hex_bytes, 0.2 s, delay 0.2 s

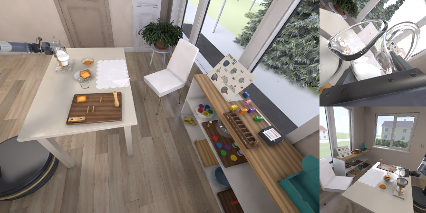R -828 705 1229, 91 15 38, 28 -91 -31, 90. Base. Camera 942, 8 74 66, 99 -11 0

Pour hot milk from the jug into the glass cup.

7DE81280E84B7FE8C8592800800800
